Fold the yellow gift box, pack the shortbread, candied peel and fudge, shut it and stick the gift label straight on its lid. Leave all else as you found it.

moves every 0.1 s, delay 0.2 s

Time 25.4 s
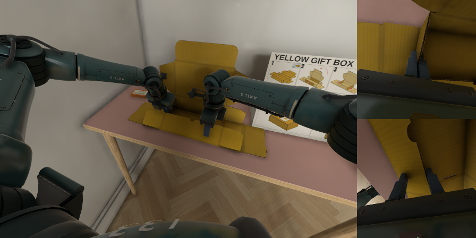C541 R526606351501600508540492591042e571540288 L486604384518591537590500457002e417529326 E524541

hold
hold
hold
R501511498501497496500
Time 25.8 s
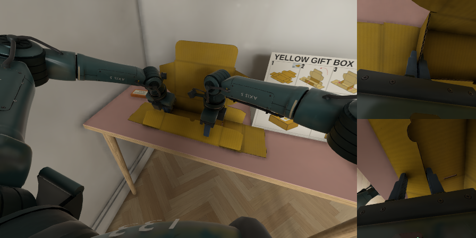C541 R526606351501600508539492592042e571540288 L486604383518591537590500457002e417529326 E524541

R499501495500494497500
R497497490497495499500
R496496487494498501500
R497495484493499502500
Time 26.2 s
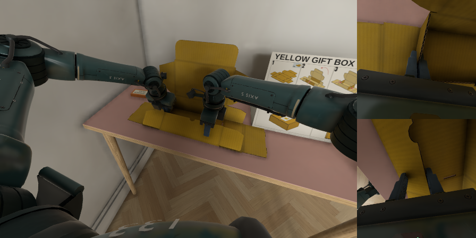C541 R526605350502600509535491593040e572539287 L486604383518591537590500456002e417529325 E524541

R499494481495500501487
R502489477502500499500
R503486476508500497465
R503488484505500498500
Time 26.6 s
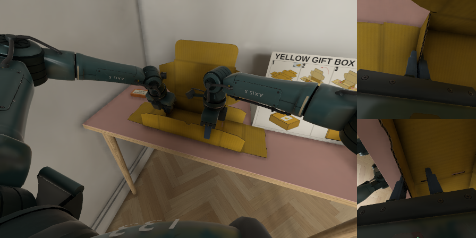C541 R525602342501600502534498594035e575537287 L486604383518591537590500457002e417529325 E524541

R501493495499500501500
R501497503494500502500
R502501503492500502500
R502501502494500502500 L498510500
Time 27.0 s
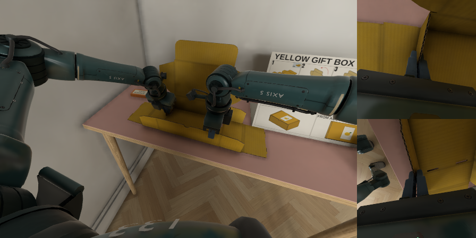C541 R526597336502600509533491594003e582532284 L486604383518591537590500456002e417529325 E524541

R501502501496500501500 L498509500
R498502498497501500500 L498509499497501502500
R495502494498503500500 L497509497497502502500
R492501491499504500500 L495509495497503502500
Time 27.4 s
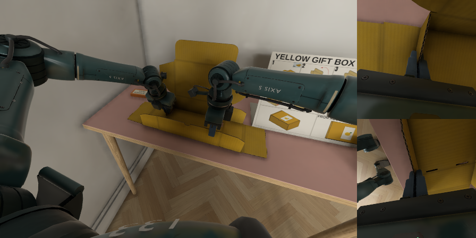C541 R526596337500600502533498594003e581533284 L486604383518591536590500456002e417529325 E524541

R491501489499504500500 L494509494497504502500
R490501489499504500500 L493509494497504502500
R491501490499503500500 L493509494497503502500
R493501493499502501500 L494509495496502502500
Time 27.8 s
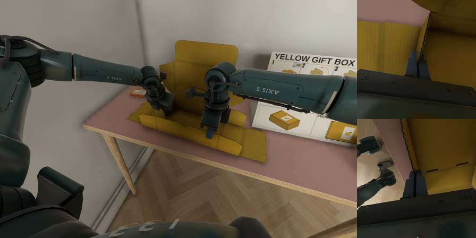C541 R523596333500600501538499592003e580533284 L485604381520591536588500452002e415529324 E524541

R494501495499502501500 L495510496496501502500
R496500497 L495515497
L496520497
L496521497496500503500
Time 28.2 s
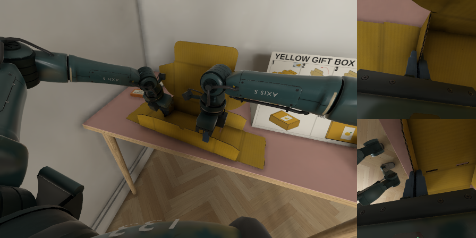C541 R520597330500600501542499591003e580532284 L484605380521591535586500448002e413530323 E524541

R500501500
hold
hold
R503502505492499504500
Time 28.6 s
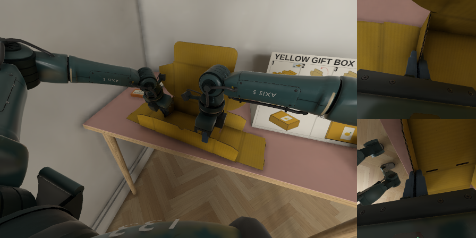C541 R520597330501600502542498591003e580532285 L484605380522591535585500448002e413530323 E524541

R506503511486500507500
R507505512484500508500
R506505510485500506500
R505505508487500505500
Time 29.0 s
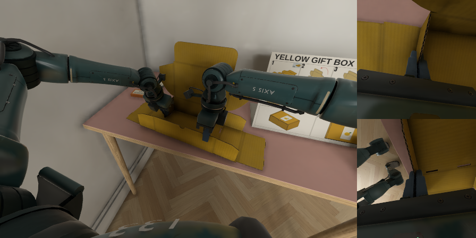C541 R521597332495600492542510590003e578535286 L484605380521591536585500448002e413530323 E524541

R505505506490500504510
R504504504494500502500
R501503503
hold
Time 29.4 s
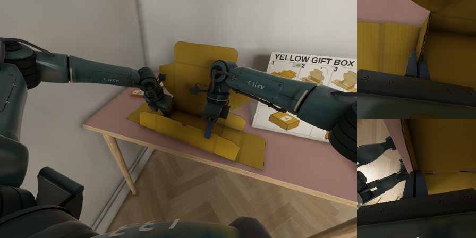C541 R522597335486595473540531586007e571541288 L484605380521591536585500448002e413530323 E524541

R501502504501500499509
R504503509506501497500
R506504514511502494511
R508505518514501492500
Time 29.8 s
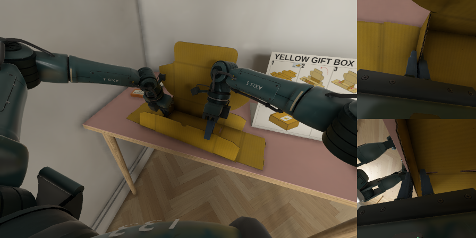C541 R523598336486595471540532586022e570541288 L484605380521591536585500448002e413530323 E524541

R508507519515500492507
R508508518514500493500
R507509516513500493500
R506509514511500494500
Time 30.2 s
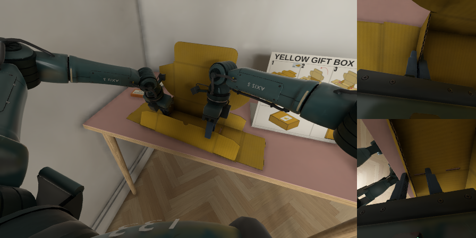C541 R526599341495599490543512589038e573538287 L484605380521591536585500448002e413530324 E524541

R505509511510500495500
R505513511507501497500
R504517510504501498500 L496521497
R504520510
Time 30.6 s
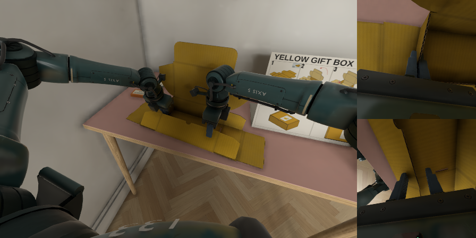C541 R528602346503600506543494590039e575536287 L484605381521591536586500449002e413530324 E524541

R505522510
R505523510502501498500
R504522509
hold
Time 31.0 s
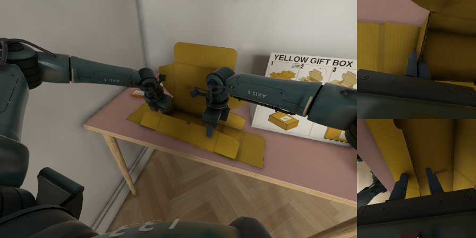C541 R528602347503600508543492590040e575537288 L484605381521591536586500449002e414531325 E524541

hold
hold
hold
hold
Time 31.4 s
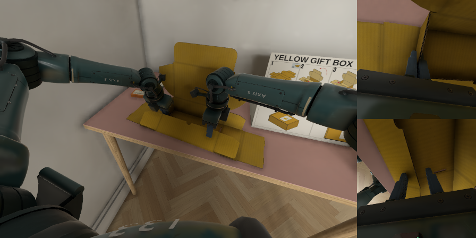C541 R528603347503600507543492590040e575537288 L484605381521591536586500449002e414531325 E524541

hold
hold
hold
hold
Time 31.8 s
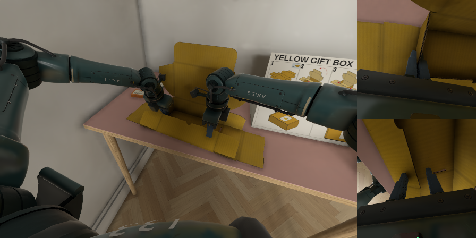C541 R528603347503600508543492590040e575537288 L484605381521591536586500449002e413530325 E524541

hold
hold
hold
R503518507
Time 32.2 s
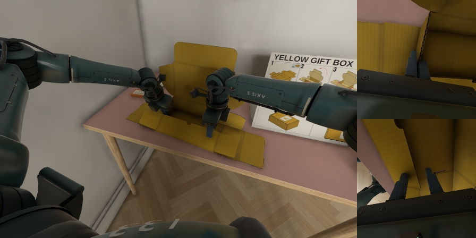C541 R528603347503600508543492590040e575537288 L484605381521591536586500449002e413530324 E524541

hold
hold
hold
hold
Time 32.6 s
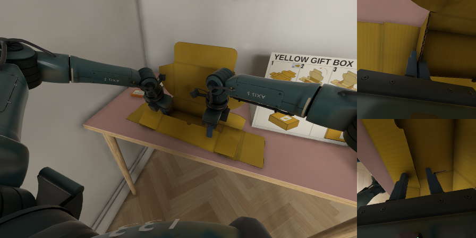C541 R528603347503600508543491590040e575537287 L484605381521591536586500449002e413530324 E524541

hold
R503518507
R503520507
R503521507
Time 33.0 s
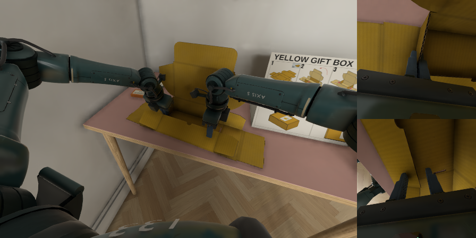C541 R528603347503600508543491590039e575537287 L484605381521591536586500449002e413530324 E524541

R503521507
R503522507
hold
R503522507
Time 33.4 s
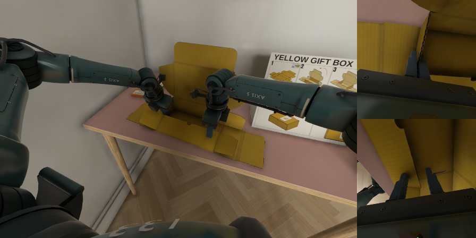C541 R528604348503600508543491590040e575538288 L484605381521591536586500449002e413530325 E524541

hold
R503523507
hold
hold
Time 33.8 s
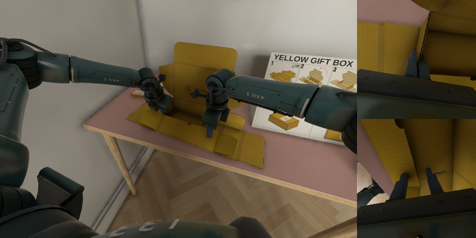C541 R528604348503600508543491590039e575538288 L484605381521591536586500449002e413530325 E524541

hold
R503523507
hold
hold
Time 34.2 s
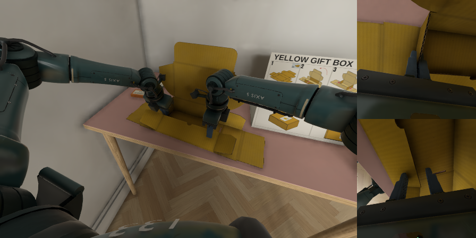C541 R528604348503600508543491590039e575538288 L484605381521591536586500449002e413530325 E524541

R503523507
hold
hold
hold
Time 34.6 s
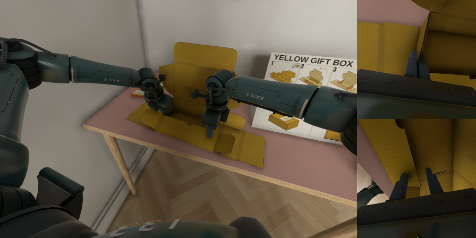C541 R528605348503600508543491590040e575538288 L484605381521591536586500449002e413530325 E524541

R503523507
hold
hold
R503522506
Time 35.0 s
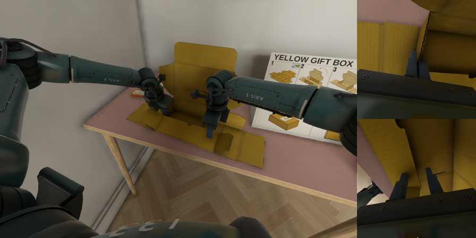C541 R529605348503600508543491590040e574539288 L484605381521591536586500449002e413530324 E524541

R503522506
R503523506
hold
hold
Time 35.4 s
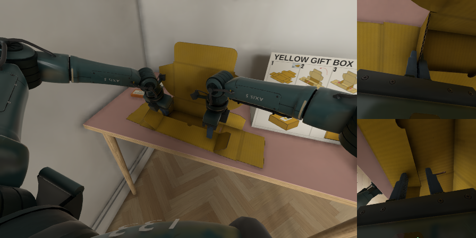C541 R529606348503600508543491590039e574539288 L484605381521591536586500449002e413530324 E524541

hold
hold
hold
hold
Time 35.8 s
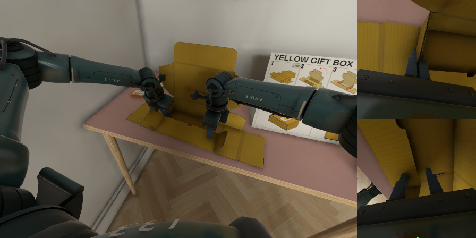C541 R529606349503600508543491590039e574539288 L484605381521591536586501449002e414530325 E524541

hold
hold
R499503498499500500500 L496520497
R494485490497500501497 L496519497
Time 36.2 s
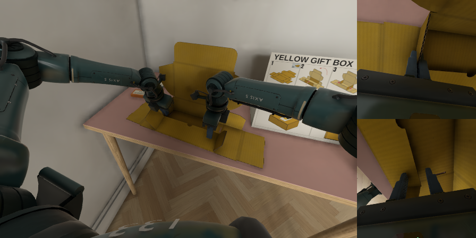C541 R529606349503600508543491590039e574539288 L484605381521591536586501449002e414530325 E524541

R489475478495499502500
R485472468495499504493
R490475463498500506500
R496477461501500508490
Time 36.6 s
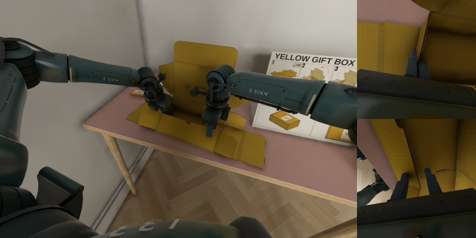C541 R526599343501600504542496591036e577535286 L484604380521591536586500449002e413530323 E524541

R503482458502500507500
R507489456501500505488
R511500458
R514511463499500501488
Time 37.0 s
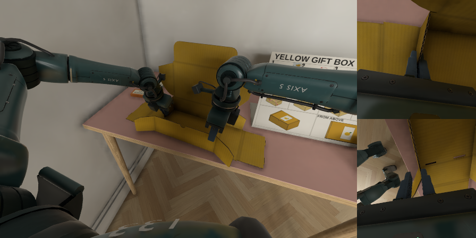C541 R525590326492600505542499591021e590529280 L484605380521591536586500449002e413530323 E524541

R518525469498500500500
R518532477
R512524488
R504510497
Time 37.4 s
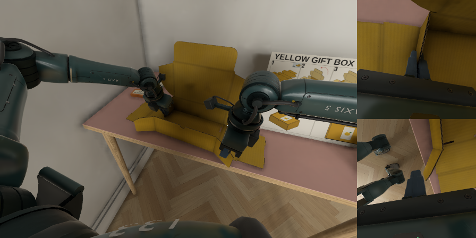C541 R531593310490599506542499591000e603530272 L484605380521591536586500449002e413530323 E524541

hold
hold
R500501501
hold
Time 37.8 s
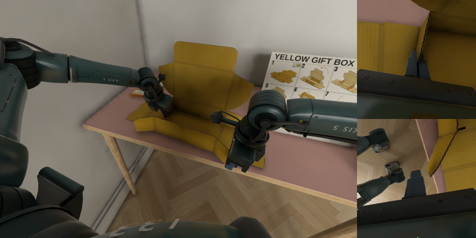C541 R535599307490599505542500591000e606533270 L484605380521591536586500449002e413530323 E524541

R500502502
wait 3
R501504508
R505506515500499500512
R516507522
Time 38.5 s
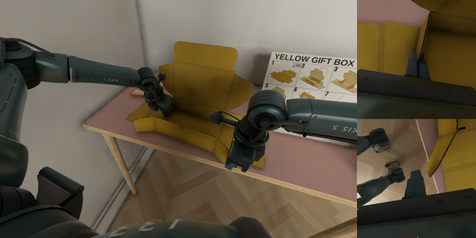C541 R535599307490599505542500591000e606533270 L484605380521591536586500449002e413530323 E524541

R526507526500500499527
R522505526
R510503522499500500526
R497501519
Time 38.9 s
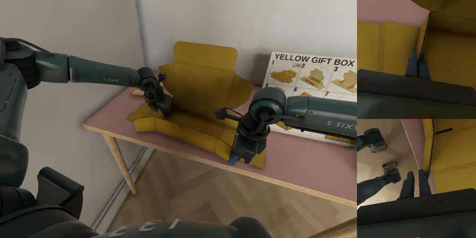C541 R540601315491599505542500591016e606535270 L484605380521591536586500449002e413530323 E524541

R490501517500500500520
R486501517
R483501517500500500506
R480502516e481498513
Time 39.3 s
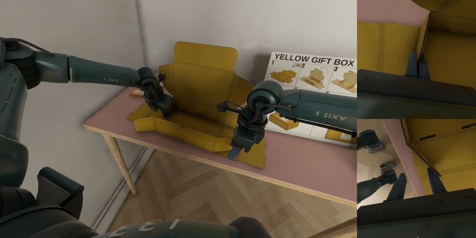C541 R541601323491599504542500591051e603536273 L484605380521591536586500448002e413530323 E524541

R478502515500500500493
R478502514
R478501513500499500482
R480499511
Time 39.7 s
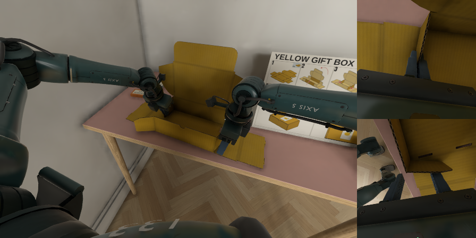C541 R534601329491599504542500591055e595536278 L484605380521591536586500448002e413530323 E524541

R481498509500500500483
R484497507
R486498505500500500483
R490499502
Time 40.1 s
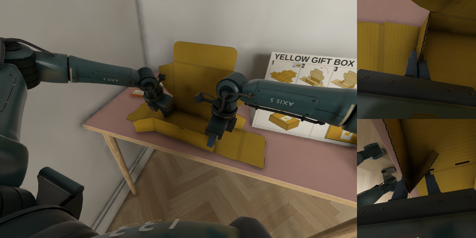C541 R525601333491600504542500591029e587536282 L484605380521591535586500448002e413530323 E524541

R492500501
R496501500500500500497
hold
hold
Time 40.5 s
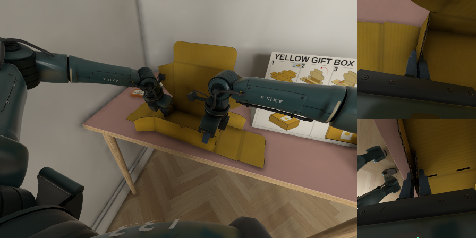C541 R521600333491600504542500591012e583536284 L484605380521591535586500448002e413530323 E524541

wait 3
R499501502500500501505
hold
R500502502500500500500
R500502502500500500497
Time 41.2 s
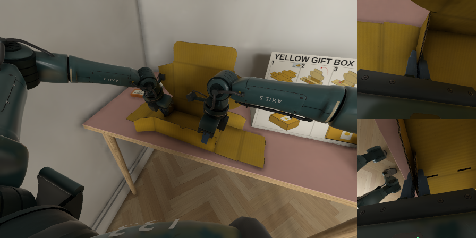C541 R520600333491599504542500591012e583536284 L484605380521591535586500448002e413530323 E524541

hold
hold
R503488503500500500510 L496517497
R506475505501501501514 L496516497
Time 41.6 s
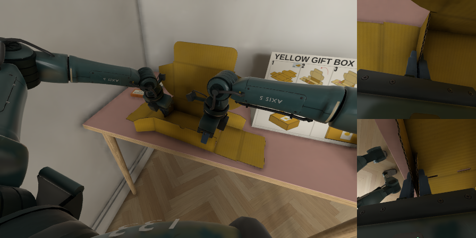C541 R520600333490599504542500591012e583536284 L484605380521591535586500448002e413530323 E524541

R508470506504505504500
R511475505508509507496
R520485504510512509500
R530495504511512510492
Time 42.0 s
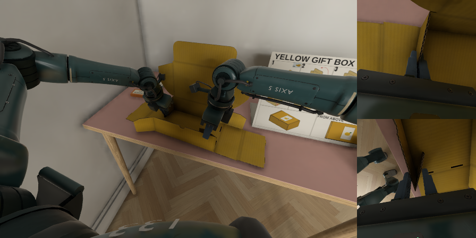C541 R522592334488599507544499590026e586532282 L484605380522591535586500448002e413530323 E524541

R536501504511512510500
R538503504510512510495
R539504504510512509500
R540504504511513509494
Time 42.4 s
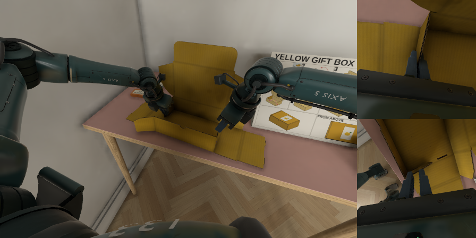C541 R533587336478594526560493580013e602533273 L484605380521591535586500448002e413530323 E524541

R539504506511513510500
R537506509511512510500
R532508513511512509500e518513474
R528510516510512509500e512512481
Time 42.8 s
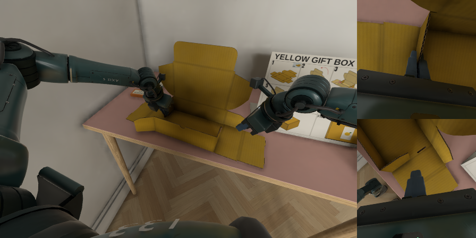C541 R550588338471585544575491565000e617538259 L484605380521591535586500448002e413530323 E524541

R526511519510512510500 Le504501502
R526511521511512509500
R524512521511512509500
R520514522510511508500
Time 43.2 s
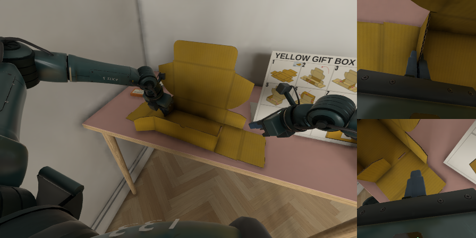C541 R562591344469572562587494550000e623543250 L484604380521591535586500448002e413529323 E524541

R507517527506507506500
R492519530503504503500
R480513522501504500500
R474505509499505499500
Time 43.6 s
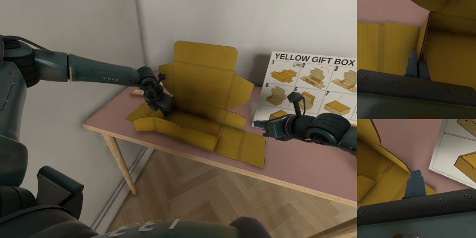C541 R569597354471560575593500536000e623552249 L484604380521591535586500448002e413529323 E524541

R473500494497509499500
R468498484495513500500e490508511
R465497482495516500500e486505517
R468496484494517499500e480505523
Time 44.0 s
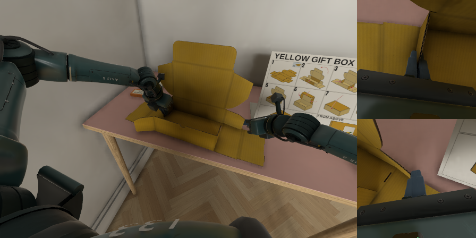C541 R561600358479561576596499527000e617558256 L483604380520591536586500450002e413529323 E524541

R467497489494518500500e473505529
R465497497494517500500
R465498506494517500500
R467498514494517501500
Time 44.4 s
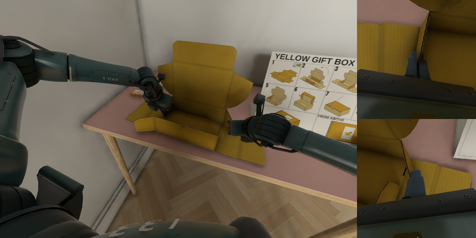C541 R548599351497568574600500503000e609560264 L484604380521591535586500449002e413529323 E524541

R471500521494515502500
R477500527494515502500
R486500532494516502500
R492500532495514501500
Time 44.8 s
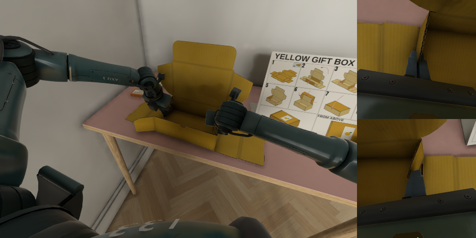C541 R535598355513574566598500480000e591560278 L484604380521591535586500449002e413529323 E524541

R497501521497508501500
R499501508
R501501502500500500500
hold
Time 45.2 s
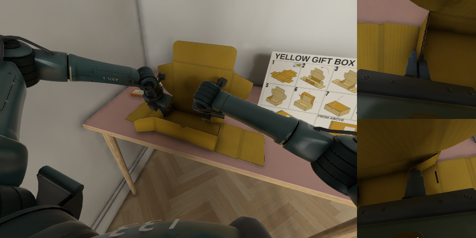C541 R530598366524579557592500461000e574558285 L484604380520591535586500449002e413529323 E524541

hold
hold
hold
R498489484501495500500 L498512497
R497478467502491500500 L498508497
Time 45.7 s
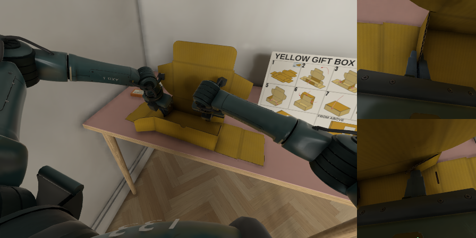C541 R530598367524579557592500461000e573558286 L484604380520591536586500449002e413529323 E524541

R503475464501491501500 L499507497495501502500
R512479471499493503500 L499506497494501503500
R526487484495496506500 L499505497493501503500
R538494494492499508500 L499505497493501503500
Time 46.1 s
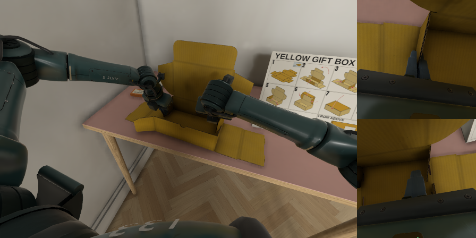C541 R531589354517578561596501472000e584556282 L483604380520592534586500449002e413529323 E524541

R546497498490500510500 L499504498493500502500
R549496497490500510500 L499503499492500500500
R549494493492499509500 L498502499492501497500
R549492488494499507500 L498500499493501494500
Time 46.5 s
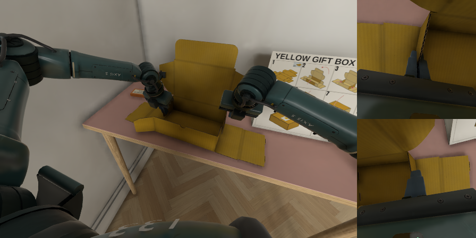C541 R547586352506585552596510473000e597555275 L483603380519594528586498449002e415528323 E524541

R549491484495498506500 L497498500494500491500
R547490481496497505500 L497495501495499490500
R546489481496497505500 L498494501496499491500
R544493482497497505500 L499495501497500493500
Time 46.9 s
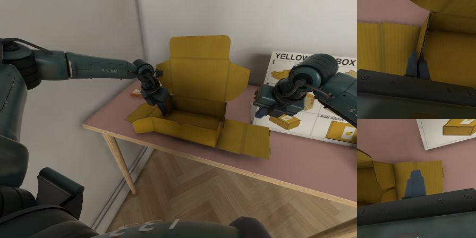C541 R568582347496590544595517475000e610555265 L482602380528594519585486449002e412530323 E524541

R526512490499497505500 L499497501
R505532498500497505500 L500499501500500498500
R493543503501497505500
R492540504502498505500
